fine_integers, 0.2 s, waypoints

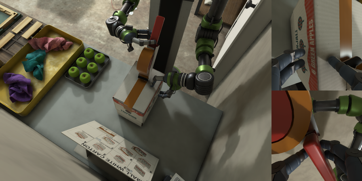R 332 -23 415, 8 99 12, -92 12 -37, 17, tips 0 -17 145, 12 13 146, -12 20 146. L 470 38 229, 10 -56 -82, -33 -80 50, 44, tips 0 31 146, 12 -30 147, -12 -30 147. Base. Camera 890 47 1062, -42 -12 -90, -25 97 -1
33240,-2290,41461,-12155,8973,8976,1675,0,-1718,14524,1151,1331,14561,-1151,2005,14614,47018,3801,22931,25258,-3913,2637,4364,0,3070,14578,1152,-3007,14653,-1152,-3000,14652,0,0,0

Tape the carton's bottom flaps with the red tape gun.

29813,-1500,40840,-12233,8974,8918,169,0,1402,12903,1151,-451,13762,-1152,-1080,13127,46964,3798,22113,25533,-3954,2613,2864,0,1827,14429,1152,-2936,14636,-1152,-2937,14634,-4,-6,0
